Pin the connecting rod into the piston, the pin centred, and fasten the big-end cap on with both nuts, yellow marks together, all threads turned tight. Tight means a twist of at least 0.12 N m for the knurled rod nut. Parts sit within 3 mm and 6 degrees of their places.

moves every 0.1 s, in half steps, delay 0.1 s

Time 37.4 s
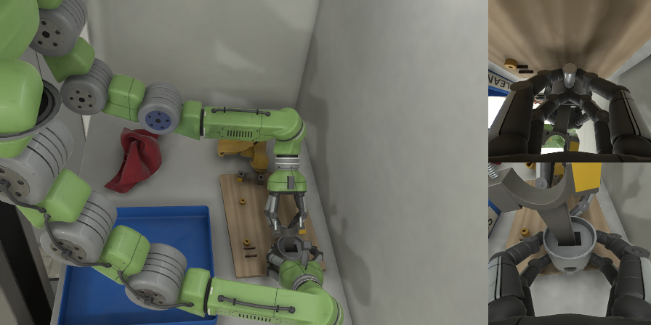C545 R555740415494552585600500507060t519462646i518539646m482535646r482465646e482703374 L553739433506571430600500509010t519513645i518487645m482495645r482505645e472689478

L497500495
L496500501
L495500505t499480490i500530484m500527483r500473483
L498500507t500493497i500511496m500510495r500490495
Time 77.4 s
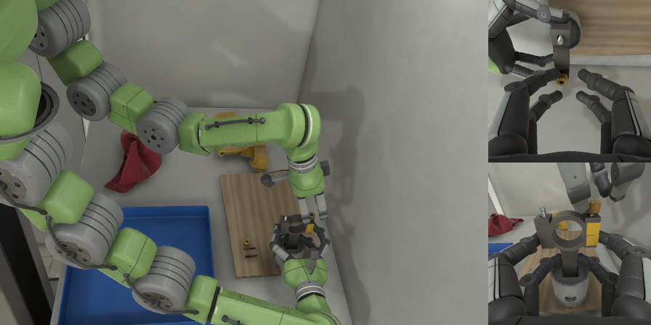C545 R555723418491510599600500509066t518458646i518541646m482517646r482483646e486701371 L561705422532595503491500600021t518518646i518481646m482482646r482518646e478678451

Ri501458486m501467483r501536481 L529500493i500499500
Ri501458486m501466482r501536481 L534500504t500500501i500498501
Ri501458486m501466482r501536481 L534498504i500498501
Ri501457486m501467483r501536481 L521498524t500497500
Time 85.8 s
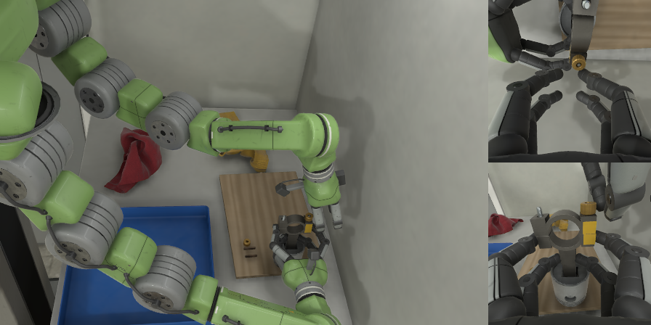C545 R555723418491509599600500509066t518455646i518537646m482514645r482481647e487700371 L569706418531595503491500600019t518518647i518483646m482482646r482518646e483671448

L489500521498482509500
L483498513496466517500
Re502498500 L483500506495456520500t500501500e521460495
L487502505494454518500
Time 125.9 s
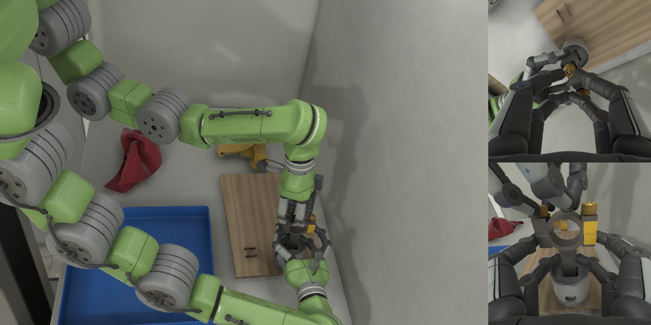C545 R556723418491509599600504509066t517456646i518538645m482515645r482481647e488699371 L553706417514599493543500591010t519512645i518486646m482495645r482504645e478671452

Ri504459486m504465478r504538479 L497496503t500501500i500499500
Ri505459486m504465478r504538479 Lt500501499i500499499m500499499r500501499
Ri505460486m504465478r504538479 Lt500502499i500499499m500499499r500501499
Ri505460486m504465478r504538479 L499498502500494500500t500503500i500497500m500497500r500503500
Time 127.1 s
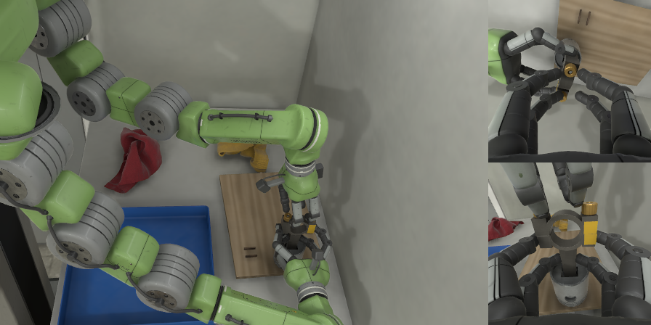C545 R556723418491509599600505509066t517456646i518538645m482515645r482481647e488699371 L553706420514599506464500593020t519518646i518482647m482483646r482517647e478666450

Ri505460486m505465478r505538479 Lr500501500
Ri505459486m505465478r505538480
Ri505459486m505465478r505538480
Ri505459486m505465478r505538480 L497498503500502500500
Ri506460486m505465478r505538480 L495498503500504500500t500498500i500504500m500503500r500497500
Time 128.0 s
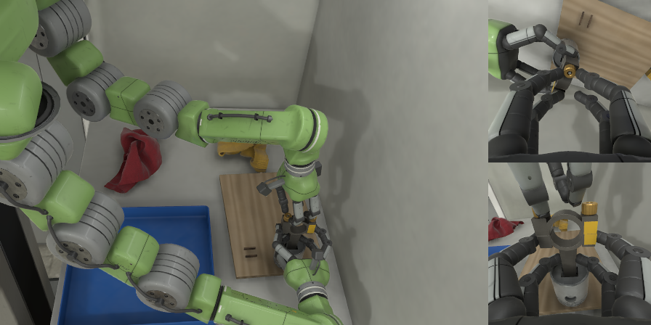C545 R556723418491509599600505509066t518456646i518538645m482515645r482481647e488699371 L553706421514599506459500591014t519515647i518485647m482486647r482514647e477666450

Ri506460486m505465478r506538480 Lm500505500r500495500
Ri506459486m505465478r506538480 Lm500505500r500494500
Ri506459486m505465478r506538480 Li500501500m500505500r500494500
Ri506459486m505465478r506538480 Lt500499500m500501500r500499500
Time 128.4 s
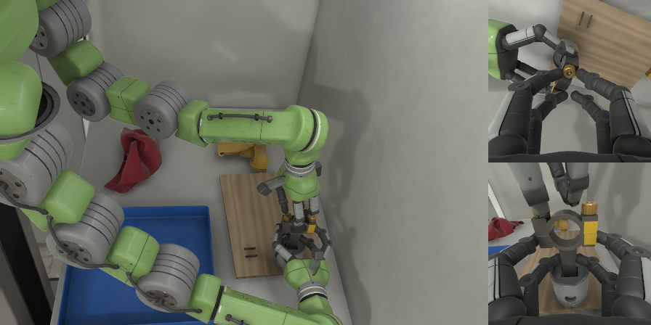C545 R556723418491509599600505509066t518456646i518538645m482515645r482481647e488699371 L553706421514599507459500591016t519516647i518484647m482491647r482509647e477666450

Ri506459486m505465478r506538480 Lt500487495i500517493m500516492r500484492
Ri506459486m506465478r506538480 Lt500476488i500532482m500530480r500470479
Ri506459486m506465478r506538480 Lt500470482i500541472m500539470r500462469
Rt499531493i506459485m506465478r506538480 Li500540473m500537471r500463471
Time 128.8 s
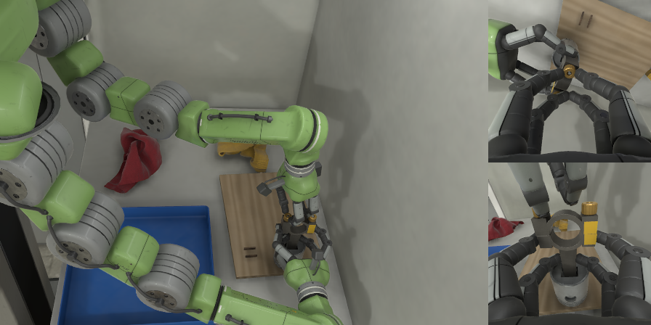C545 R556723418491509599600505509066t518456646i518538645m482515645r482481647e488699371 L553706421514599507459500591011t519513646i518486646m482495645r482505645e477666450

Ri506459485m506465478r506538480 Li500540474m500537472r500463472
Ri506459485m506465478r506538480 Lt500472484
Rt500531494i506459485m506465478r506538480 L496496501
Ri507459485m506465478r506537480 L496494501
Ri507459485m506465478r506537480
Ri507459486m506465478r506537481
Ri507459486m506465478r506538481
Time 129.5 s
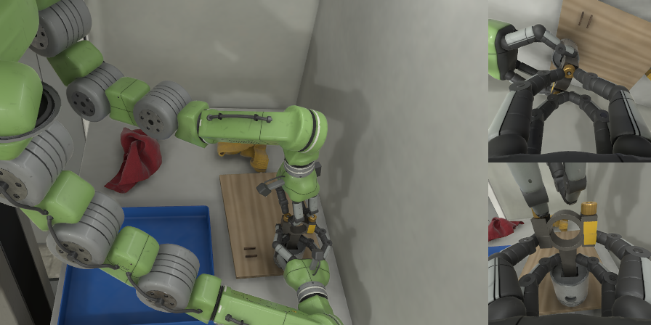C545 R556723418491509599599505509066t517455646i518538645m482515645r482481647e488699371 L552706421514599507459500591010t519512645i518486646m482495645r482504645e477666450

Ri507459485m506465477r506538480
Ri507459485m506465478r506538480 L498496500500506500500
Ri507459485m506465478r506538480 L498498499500516500500
Ri507459485m506465478r506538480 L500500498500524500500
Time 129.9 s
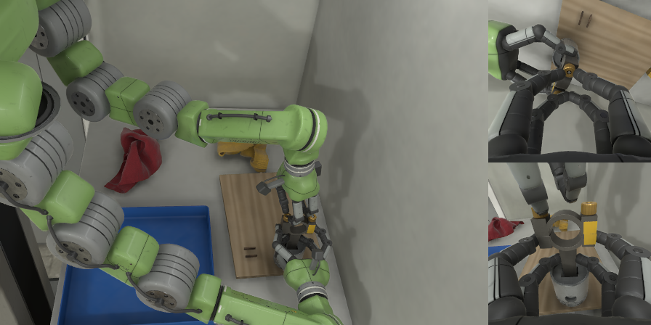C545 R556723418491509599599505509066t517455646i518538645m482515645r482481647e488699371 L553705421515599506462500593002t519508644i518490644m482495645r482504645e477666450

Ri507460486m506465478r507538480 L500504498500526500500t499477487i500535477m500536474r500465474
Ri507460486m506465478r507537480 L498504499500526500500t499477486i500536476m500537473r500464473
Ri507460486m506465478r507538480 L498504499500528502500
Ri507460486m506465478r507538480 L498504500500522502500
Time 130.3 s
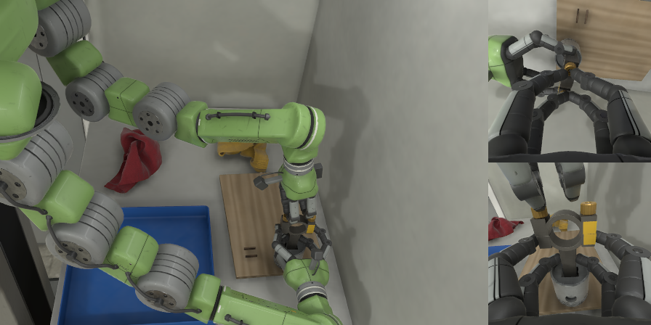C545 R556723418491509599600504509066t517455646i518538645m482515645r482481647e488699371 L553705420516599503480500598002t520508644i518490645m482495645r482504645e477667450

Ri507460485m506465478r507538480
Ri507460485m506465478r507538480 L499504502500504500500
Ri507460485m506465478r507538480
Ri507460486m506465478r507538481
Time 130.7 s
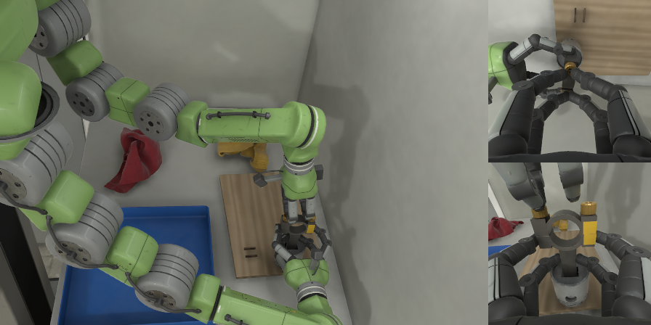C545 R556723418491509599600504509066t517455646i518538645m482515645r482481647e488699371 L553705419516599502487500599002t520508644i518490645m482495645r482504645e477668451

Ri507460486m506465478r507538481 Lt498479488i500533479m500534476r500467476
Ri507460486m506465478r507538481 L497504503t499490495i500518491m500517490r500484490
Ri507460486m506465478r507538480 L497502503t499504501i500499500m500495500r500505500
Ri507460486m506465478r507538480 Lt499510503i500492502m500487502r500514502
Ri507460486m506465478r507538480 Lt499511503i500490502
Ri507460486m506465478r507538480 Lt498512503i500489503
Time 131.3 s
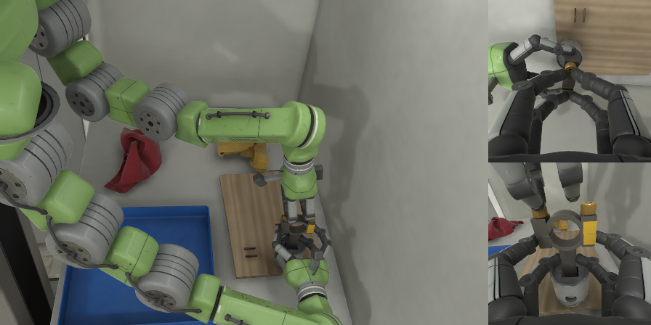C545 R556723418491509599600504509066t517455646i518538645m482515645r482481647e488699371 L553705419516599502487500599004t519510644i518490645m482491645r482509645e477668451

Ri507460486m506465478r507538480 L499502504500494500500i500495501
Ri507460486m506465478r507538480 L499500504500482500500t499501500i500499500
Ri507460486m506465478r507538480 L497500505500476500500t500498500i500501500m500499500
Ri507460486m506465478r507538480 L497498505500474500500
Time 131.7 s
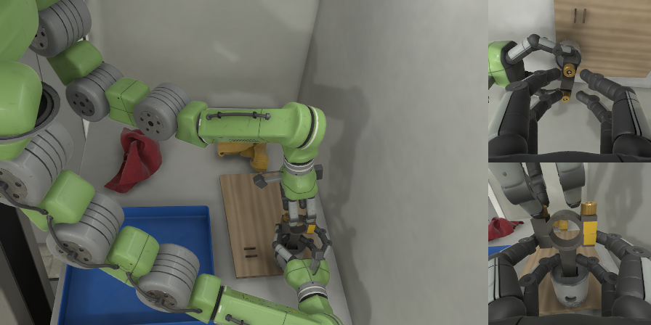C545 R556723418491509599599505509066t517455646i518538645m482515645r482481647e488699371 L553705420515599504479500598024t518521647i518481647m482482647r482518647e477667450

Ri507460486m506465478r507538480 L497498505500472500500i500501500
Ri507460485m506465477r507538480 L497498505500472500500
Ri507460485m506465477r507538480 L497500505500478500500
Ri507460486m506465478r507538481
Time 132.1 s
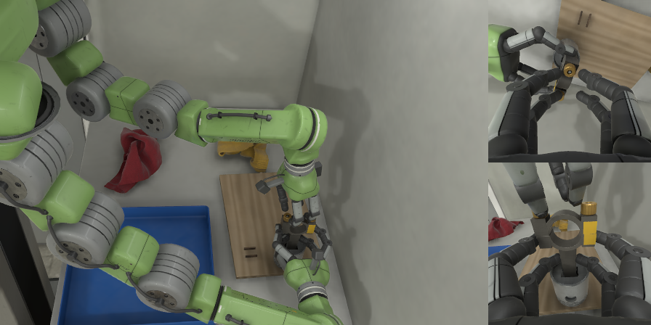C545 R556723418491509599599505509066t517455646i518538645m482515645r482481647e488699371 L552705421514599506462500592021t518519647i518481647m482482647r482518647e477665450

Ri507460485m506465478r507538480
Ri507460485m506465478r507538480
Ri507460485m507465478r507538480
Ri507460485m507465478r507538480
Ri507460485m507465478r507538480
Ri507460485m507465478r507538480 L499500502
Ri507460485m507465478r507538480
Ri507460486m507465478r507538481
Ri507460485m507465478r507538480
Ri507460485m507465478r507538480
Ri508460485m507465478r507538480 Lt500496500i500504500m500503500r500497500
Ri508460485m507465478r507537480 L496502501500502500500t500494500i500506500m500506500r500494500
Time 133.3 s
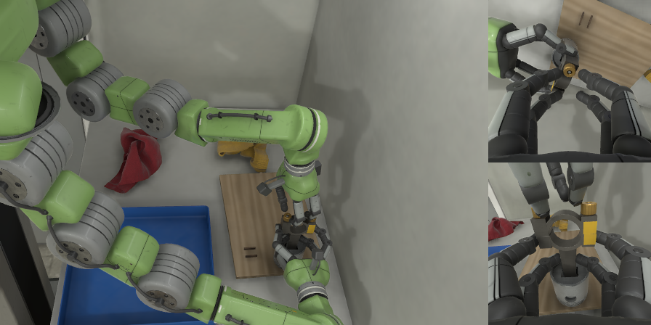C545 R556723418491509599599505509066t517455646i518538645m482515645r482481647e488699371 L552705421514599507458500591021t518519647i518481647m482482647r482518647e477665450

Ri508460485m507465478r507537480 L496506501500504500500t500494500
Ri508460485m507465478r507538480 Lt501494500i500501500m500506500r500494500
Ri508460486m507465478r507537481 Lt501499499m500506499r500494499
Ri508460486m507465478r507537481 Lm500506500r500494500
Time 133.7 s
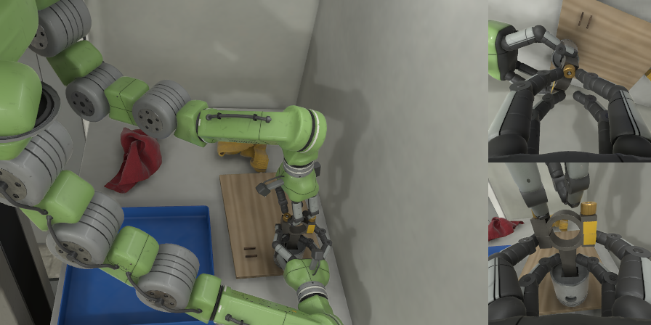C545 R556723418491509599600505509066t517455646i518538645m482515645r482481647e488699371 L552706421514599507459500591014t518514648i518484647m482487647r482513647e477666450

Ri508460486m507465478r507537481 Lt500500499m500505500r500495500
Ri508460486m507465478r508537481 Lm500505500r500495500
Ri508460486m507465478r508537481 Lt500493497i500511496m500508496r500492496
Ri508460486m507465478r508537481 Lt500481492i500528487m500523486r500477486
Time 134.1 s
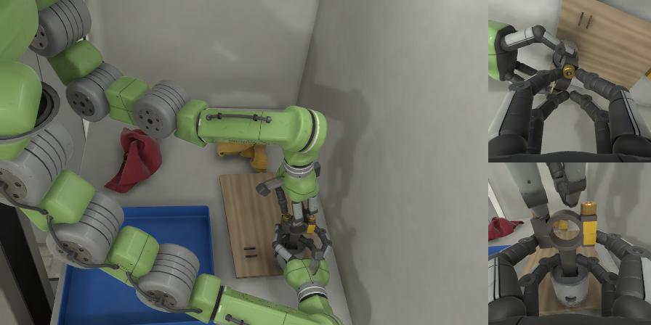C545 R556723418491509599600505509066t517455646i518538645m482515645r482481647e488699371 L552706421514599507459500591015t519514647i518484647m482493647r482507647e477666450

Ri508460486m507465478r508537481 Lt500471484i500540475m500536473r500464473
Ri508460486m507465478r508537481 Lt500470482i500542472m500537471r500463471
Ri508460486m507465478r508537481 Lt500470482i500542472r500463472
Ri508460486m507465478r508537481 L498498500500502500500m500537472
Ri508460486m507465478r508537481e502498500 L498498499500510500500e504510499
Ri508460486m507465478r508537481 L500498498500520500500t500473485i500540475m500534476r500466476
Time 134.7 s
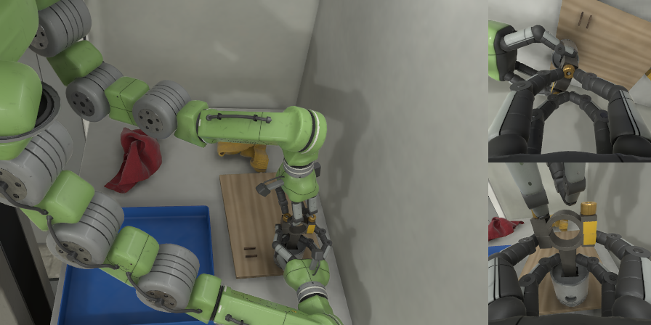C545 R556723418491509599599504509066t517455646i518538645m482515645r482481647e488699371 L552706421514599507460499592010t518512646i518485646m482495645r482505645e477666450

Ri508460486m507465478r508537481 L500498498500526500500t500472484i500541474m500535474r500465474
Ri508460486m507465478r508537481 L500498498498526500500t500471483i500542472m500537472r500463472
Ri508460486m507465478r508537481 L498498499498526500500
Ri508460486m507465478r508537481 L497498497500526500500
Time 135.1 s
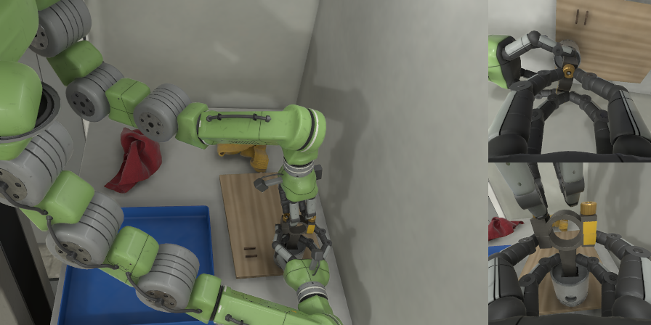C545 R556723418491509599600504509066t517455646i518537645m482515645r482481647e488699371 L553706420515599504477500597010t519511646i518486646m482495645r482505645e477668450

Ri508460486m507465478r508537481 L498498499500516500500
Ri508460486m507465478r508537481
Ri508460486m507465478r508537481
Ri508460486m507465478r508537481
Ri508460486m507465478r508537481 L498498500500504500500
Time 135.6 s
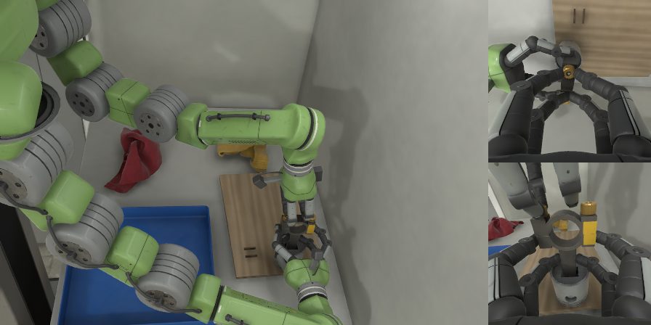C545 R556723418491509599600504509066t517455646i518538645m482515645r482481647e488699371 L553706420515599502487500599010t519512646i518485647m482495645r482505645e477669451

Ri508460486m507465478r508537481 L498498499500512500500
Ri508460486m507465478r508537481 L498498499500520500500
Ri508460486m507465478r508537481 L498498499500526500500
Ri508460486m507465478r508537481 L498498499500526500500
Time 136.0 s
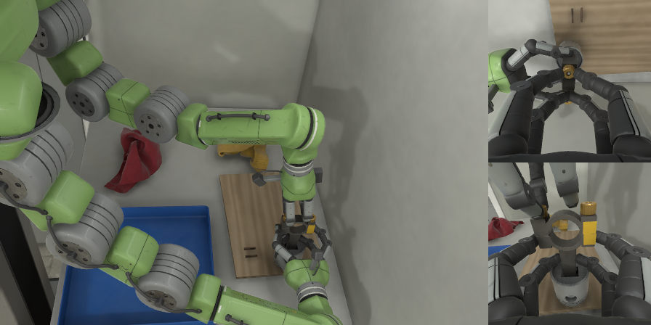C545 R556723418491509599600504509066t517455646i518537645m482515645r482481647e488699371 L553706419516599501499500600010t520511646i518485647m482495645r482505645e477670451

Ri508460486m507465478r508537481 L497498497500526500500
Ri508460486m507465478r508537481 L497498497498526500500
Ri508460486m507465478r508537481 L498498499498518500500
Ri508460486m507465478r508537481
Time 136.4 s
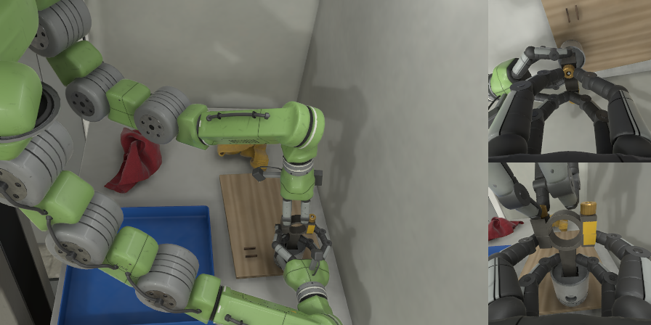C545 R556723418491509599600504509066t517455646i518537645m482515645r482481647e488699371 L553706418516599498514500599010t520511646i518485647m482495645r482505645e477671451

Ri508460486m507465478r508537481
Ri508460486m507465478r508537481
Ri508460486m507465478r508537481 L496498501500504500500i501543471
Ri508460486m508465478r508537481 L496498499500516500500
Rt500532493i508460485m508465478r508537481 L495498497500530500500i501542471
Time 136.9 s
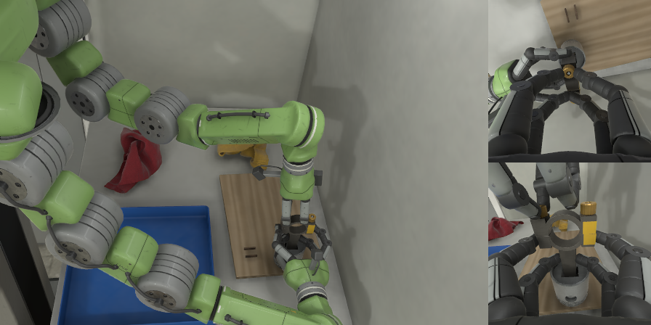C545 R556723418491509599600504509066t517455647i518537645m482514645r482481647e488699371 L553706418516599497517500598010t520511646i518486647m482495645r482505645e477671451

Ri508460485m508465478r508537481 L495498497500536500500i501542471
Ri508460486m508465478r508537481 L495498497500538500500i502542471
Ri509461486m508466478r508537481 L495498497500538502500i502542471
Ri509461486m508466478r508537481 L495498497500536502500t498472483i502542471
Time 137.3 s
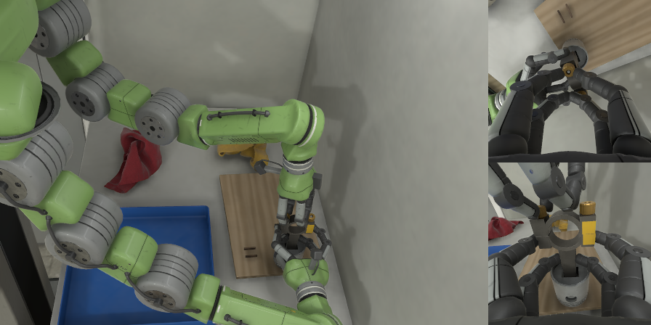C545 R556723418491509599600504509066t516454646i518537645m482514644r482481647e487699371 L552706417515599494541500591009t520511646i518486646m482495645r482505645e477672452

Ri509461486m508466479r508538481 L494498500500524500500i502542471
Rt502534493i500463489m500467481r500541476 Li502541472
Li502541472
Li502540472
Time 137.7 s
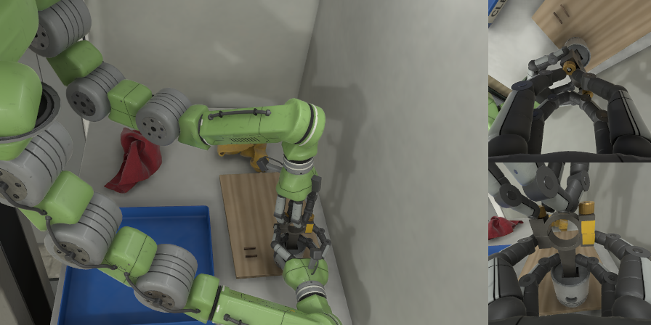C545 R555723418491510599600503509066t517454646i518536645m482514644r482481647e487699371 L552706416514599491553500585005t518510645i518489646m482495645r482505645e478672452

L495498505500500502500t501479489i502531482m500529481r500471481
L495496505t500492497i501511495m500511495r500489495
Lt500501500i500499500m500499500r500501500
Lt500501500i500499500
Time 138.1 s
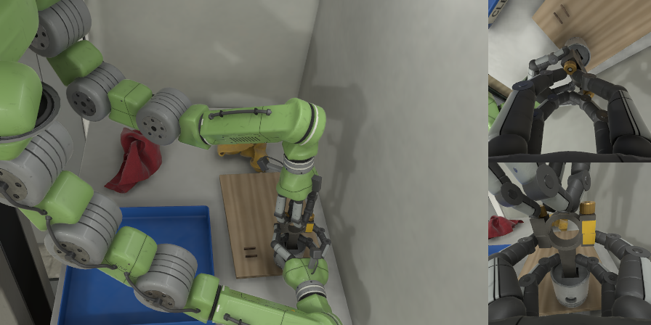C545 R555723418491510599600503509066t517454646i518537645m482514644r482481647e487699371 L552706416514599491553500585007t517511646i518488646m482495645r482505645e478672452

Lt501501499i500499499m500499499r500501499
Lt501501499i500499499m500499499r500501499
Ri500461488r500540477 L497500505500494502500t501504499i500497499m500494500r500506500
L500500508500462500500t501505500i500496500m500491501r500509501
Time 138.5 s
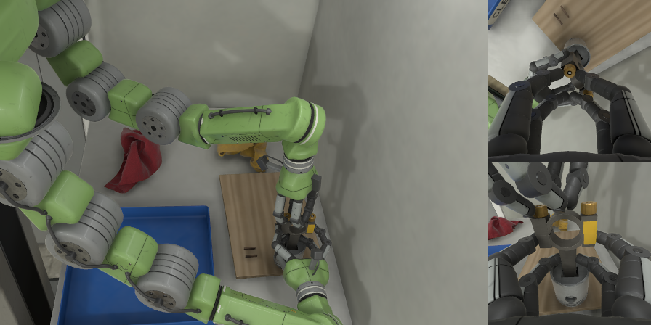C545 R556723418491509599600504509066t518455646i518538645m482515645r482481647e488699371 L552706417513599492552500585016t518516646i518484646m482492645r482508645e478672452

L501498510500430500500t501506500i500496500m500491501r500509501
L499498513500414500500t501502501i500499500e496488493
Rt500531493i500459487m500466480 L499498513500412500500t500499501m500496501e504488491
L497500513500410500500
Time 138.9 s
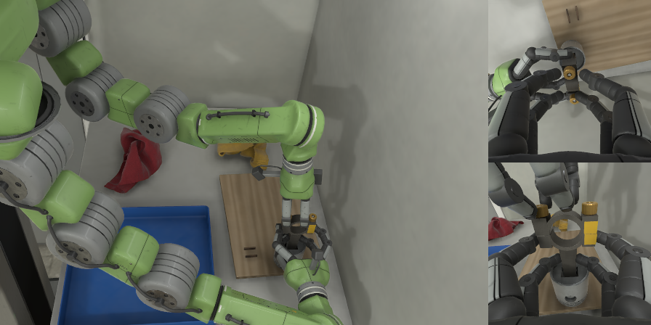C545 R556723418491509599600504509066t518456646i518538646m482515645r482481647e488698371 L552706419516599499504500600023t519520646i518481646m482483646r482517646e477670452

L497500511502416500500r500501500
L496498509502448500500
L497498505500482500500
hold
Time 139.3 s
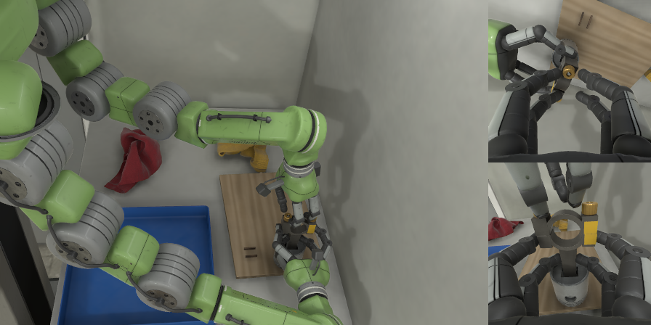C545 R556723418491509599600505509066t518456646i518538646m482515645r482481647e488698371 L552706421514599507457499590021t518518647i518481646m482482647r482518646e477666450

L498498500
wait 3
L498498500
hold
hold
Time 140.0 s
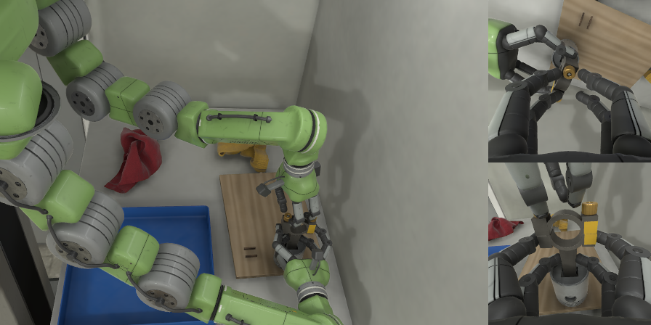C545 R556723418491509599600504509066t518456646i518538646m482515645r482481647e488698371 L552706421514599507457500591021t518518647i518481646m482482647r482518646e477666450

hold
Rt501530494i500463489m500468481r500537479
Rt501529495i500464490m500469483r500536481 L499498502
Rt500528495i501465490m500470483r500535481
Rt500527495i501466491m500470484r501534482 L496498501500502500500
Rt500526495i501466491m501471484 L494498500499508502500
Ri501467491r501533483 L491498498499514504500
R494504501499500502500i501467491r501533483 L489500499499522504500
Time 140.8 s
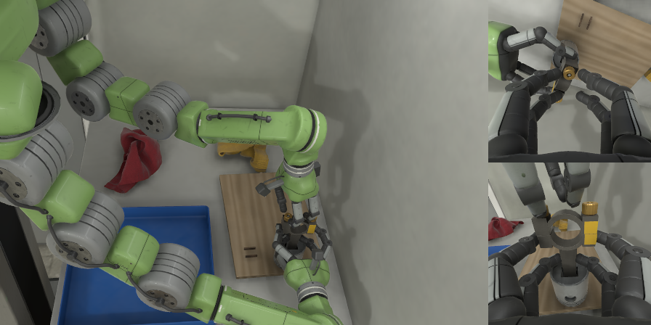C545 R556723418491509599600504509067t518456646i518539646m482515645r482481647e488698371 L551706420513599506461500592021t518518647i518481646m482482647r482518646e477666450

L487502497498530507500
R492502502499498504500 L485502498498532509500
R490502502498498507500 L487500497498530509500t500497500i500502501m500503500r500498501
R490500501498500507500t500525496i501467492m501471485r501532484 L489500499497524505500t500495500i500504501m500505500r500496501
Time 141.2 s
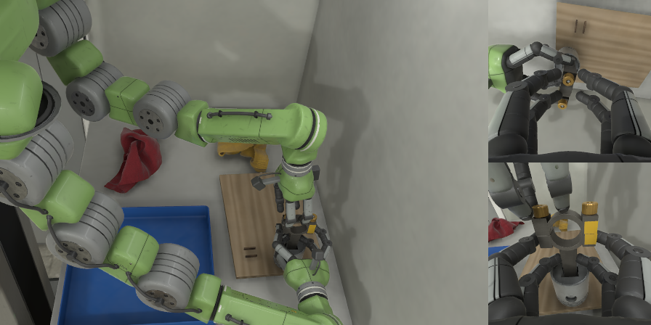C545 R556723418490509599599506509067t518456646i518539646m482516645r482482646e488698371 L549706419509600503482499598021t518518647i518481646m482482647r482518646e477666451

L492500500497514503500t500495500i500505500m500505500
R492500502499500504500 L492500502499506502500t500495500i500506500m500506500r500494500
Ri501466491m501470484r501531485 Lt500495500i500506500m500506500r500494500
Lt500495500i500506500m500506500r500494500
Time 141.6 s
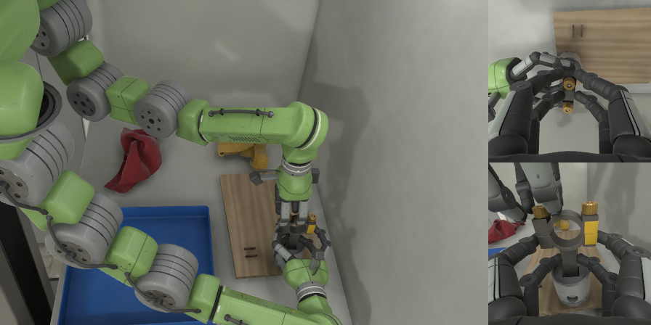C545 R555723418491510599599508509067t517456646i518539646m482516645r482482646e487699371 L548707419507600500491500600011t518513647i518486647m482487647r482514647e477666451

R496500501500498500500t501519498i501473495m501477490r501524490 Lt500495500i500506500m500506500r500494500
Rt500506499i500491499m500492497r500509497 Lt500495500i500506500m500506500r500494500
R496500499500500500500t500499500i500501500m500501500r500499500 Lt500497499i500505498m500505498r500495498
Rt500499500i500501500m500501500 Lt500490495i500515492m500515492r500484492
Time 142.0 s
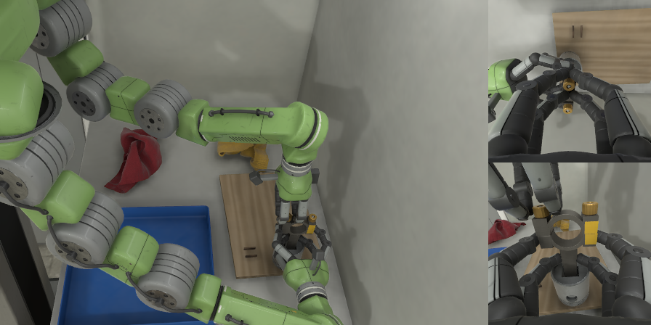C545 R555723418490509599599508509068t518456646i518540646m482517645r482482647e488698371 L548707419506600501491500600000t518507647i518492647m482493647r482508647e477666451

Rt500498500i500501500m500501500r500498500 Lt500487494i500518491m500518491r500481491
R498498500t500498500i500501500m500501500r500498500 Lt500495498i500507497m500507497r500492497
R499498496t500495500i500505500m500507500r500493500 Lt500497499i500505498m500505498r500495498
R499498488t500490500i500511500m500520500r500483499 Li500505498
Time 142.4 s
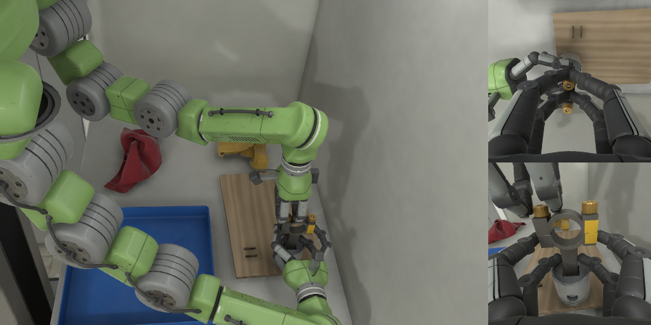C545 R555723417490509599599508509073t518453646i518542646m482519646r482480647e488698371 L548707419506600501491500600000t518505646i518494646m482494647r482506647e477666451

R498496478t501488500i500513500m500528500r500474499
R499494465t501492500i500508500m500526500r500475499 Lt500497498
R501490456t501498500i500502500r500483500 Li500505498
R502484450t500503500i500498500m500508500 Lm500505497r500495497
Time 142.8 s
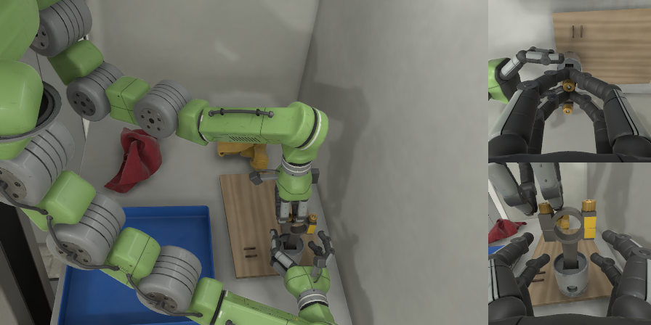C545 R556723412490509599599508509096t518442646i518554646m482544646r482457647e489697368 L548707419506600501491500600000t518506647i518493647m482494647r482506647e477666451

R502482450t500504500 Lm500505498
R500484461t500505500 Lt500497499
R498488476t500504500
R498492490t500503500 Lm500504498
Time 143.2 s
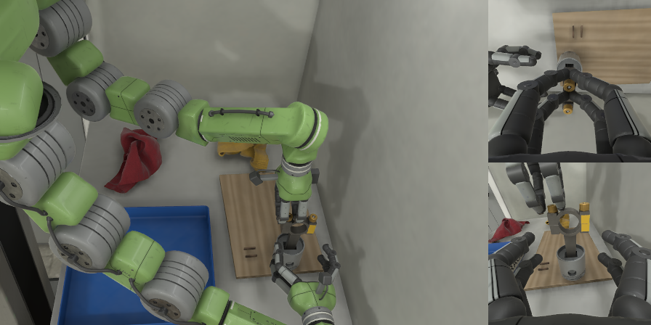C545 R556720402490509599599508509091t518445646i518552646m482551646r482449647e492692363 L548707419506600501491500600000t518506646i518493647m482494647r482506646e477666451

R498496499 Li500504498r500495498
hold
Lt500497498r500496498
hold
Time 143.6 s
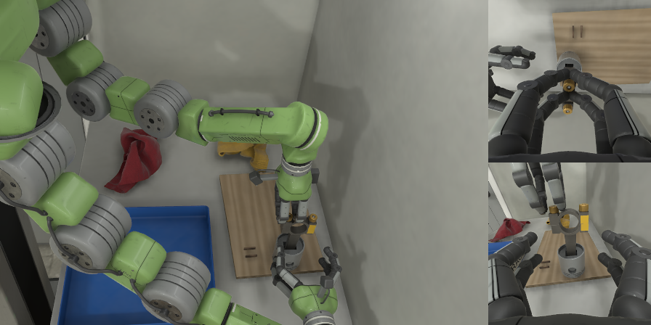C545 R557720400490509599599508509088t518448646i518552646m482551646r482449647e492691362 L548707419506600501491500600000t518506646i518493646m482494646r482507646e477666451

hold
R497496503 Lt500498499
R495496503
L497498503
hold
R497498503
hold
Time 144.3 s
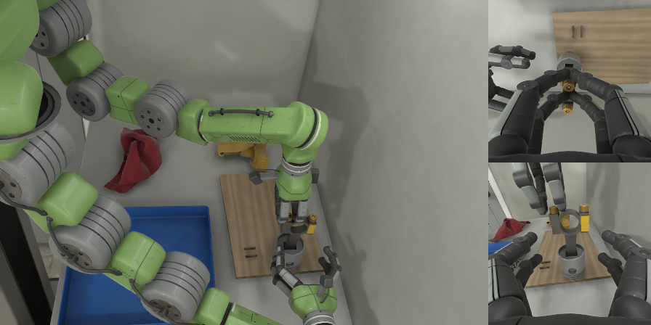C545 R557719401490509599599508509088t518448646i518552646m482551646r482449647e492692362 L548707419506600501491500600000t518506646i518494646m482494646r482507646e477666451

L496498501
L494498501501500498500
L490498502501500496500r500496498
L488500501500500494500
L488500501500500494500m500503498
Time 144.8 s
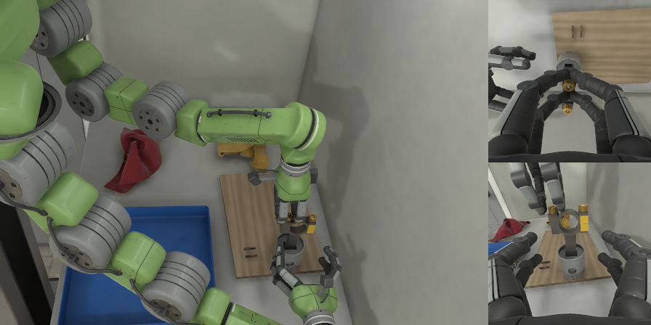C545 R557720401490509599599508509088t518448646i518552646m482551646r482449647e492692362 L547707419508600501491500600000t518506646i518494646m482494646r482507646e476667451

L490500501501500496500
L492498502499500496500
L494500501
hold
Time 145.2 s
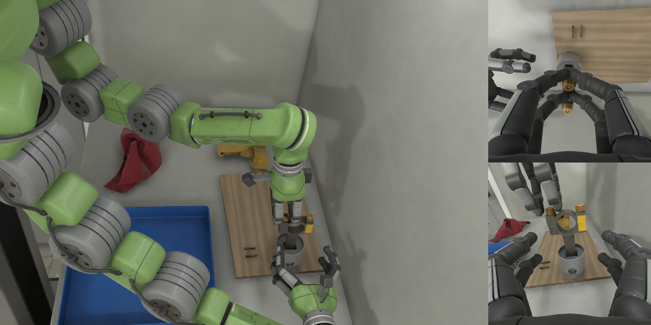C545 R556719401490509599599508509088t518448646i518552646m482551646r482449647e492692362 L546707419512599501491500600000t518506646i518494646m482494646r482507646e473670452

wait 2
L499498502
hold
L500498502500500502500
hold
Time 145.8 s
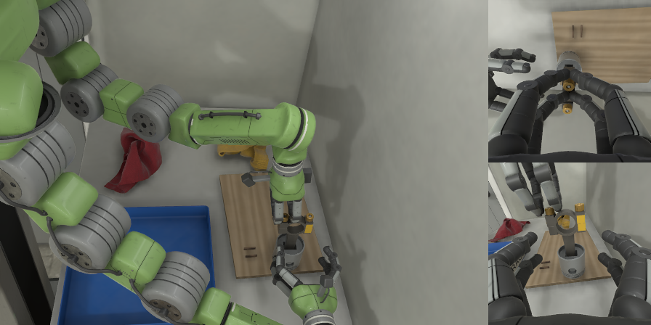C545 R556719401490509599599508509088t518448646i518552646m482551646r482449647e492692362 L546707419512599501491500600000t518506646i518494646m482494646r482506646e473670452

hold
Li500503499
Lt500498499
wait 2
L499496502
L499492502
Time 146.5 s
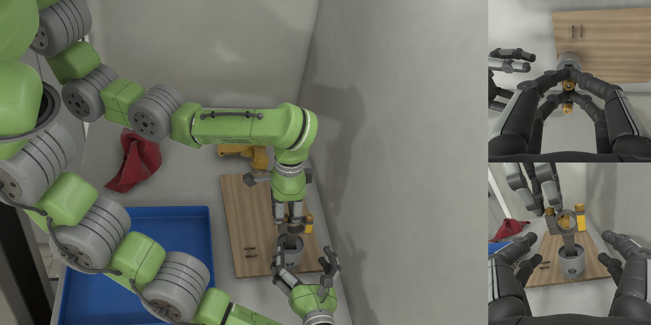C545 R556719401490509599599508509088t518448646i518552646m482551646r482449647e492692362 L546707419511599501491500600000t518507646i518493646m482494646r482506646e474669451

L496486501
L496478501r500497499
L497462503t500503499i500498499m500498499r500502499
L499446502t500511500i500489500m500489500r500511500
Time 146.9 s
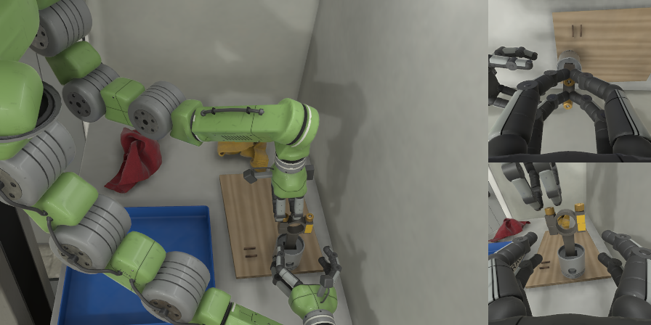C545 R557719401490509599599508509088t518448646i518552646m482551646r482449647e492692362 L546702419511599501491500600000t518507646i518493646m482493646r482507646e474666451

L499438502t500516501i500484501m500483501r500517501
L497438503t500513501
L496450501m500491501r500509501
L496468501t500501500i500497500m500497500r500503500
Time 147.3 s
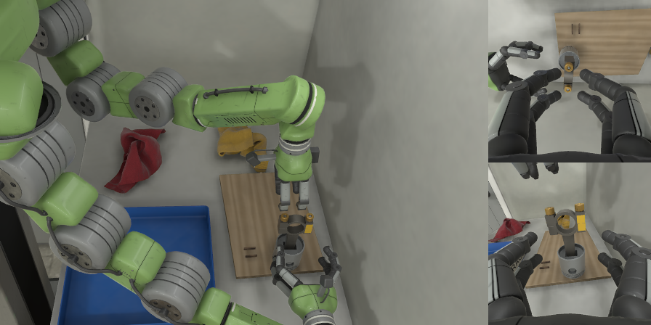C545 R557720401490509599599508509088t518448646i518552646m482551646r482449647e492692362 L546691419511599501491500600026t518522647i518479647m482478646r482522647e475658451

L496484501
Lm500501500r500499500
Li500501500
hold
